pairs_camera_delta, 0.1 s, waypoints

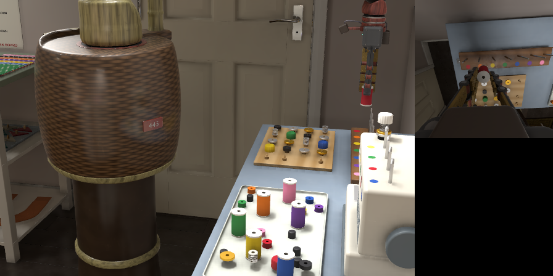R 466 -150 1651, 0 94 33, -25 32 -91, 29. Base. Camera 608, -1 -94 -34

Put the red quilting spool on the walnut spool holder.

position x=+33 y=-20 z=+56 rotation rx=+0.5 ry=+0.7 rz=+0.0 grip=-4 | base forward=+0 left=+1 turn_left=+0.0
